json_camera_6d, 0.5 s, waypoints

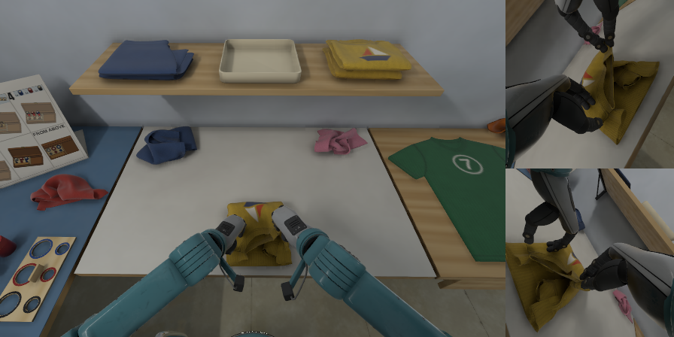R 73 150 590, 0 34 94, -47 -83 31, 0, tips 12 40 126, 23 49 125, 2 53 127. L -48 194 624, 0 56 83, -38 76 -52, 30, tips 15 -24 124, 21 -69 125, 4 -70 125. Base. Head 0 50. Camera 645, 0 -65 -76
{"right": {"position": [0.073, 0.150, 0.590], "rotation": [-0.884, 0.439, -0.159, -0.467, -0.830, 0.305], "gripper": 0.000, "thumb": [0.012, 0.040, 0.126], "index": [0.023, 0.049, 0.125], "middle": [0.002, 0.053, 0.127]}, "left": {"position": [-0.048, 0.194, 0.624], "rotation": [0.924, 0.315, -0.217, -0.382, 0.765, -0.518], "gripper": 0.030, "thumb": [0.015, -0.024, 0.124], "index": [0.021, -0.069, 0.125], "middle": [0.004, -0.070, 0.125]}, "base": [0.000, 0.000, 0.000], "head": [-0.001, 0.867]}

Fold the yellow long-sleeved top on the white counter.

{"right": {"position": [0.073, 0.150, 0.590], "rotation": [-0.884, 0.439, -0.159, -0.467, -0.830, 0.305], "gripper": 0.000, "thumb": [0.017, 0.063, 0.117], "index": [0.020, 0.038, 0.120], "middle": [0.004, 0.043, 0.122]}, "left": {"position": [-0.048, 0.208, 0.640], "rotation": [0.925, 0.311, -0.218, -0.380, 0.766, -0.519], "gripper": 0.029, "thumb": [0.015, -0.024, 0.124], "index": [0.021, -0.069, 0.125], "middle": [0.004, -0.070, 0.125]}, "base": [0.000, 0.000, 0.000], "head": [-0.001, 0.864]}
